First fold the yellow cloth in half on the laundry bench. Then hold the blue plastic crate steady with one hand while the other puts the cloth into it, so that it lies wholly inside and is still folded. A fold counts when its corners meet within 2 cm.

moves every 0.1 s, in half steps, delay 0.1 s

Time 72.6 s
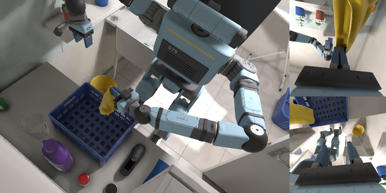C557 R468681421514599490420517558050e455645525 L505688367432526569429500430002e631655310

hold
hold
hold
hold
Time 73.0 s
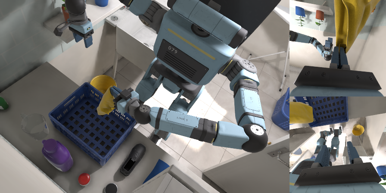C557 R468681421514599490420517558050e455645525 L505688367432526569429500430002e631655310

hold
hold
hold
hold
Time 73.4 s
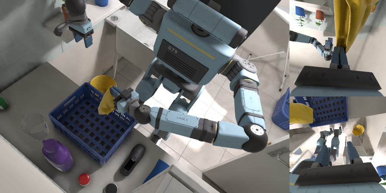C557 R468681421514599490420517558050e455645525 L505688367432526569429500430002e631655310

hold
hold
hold
hold
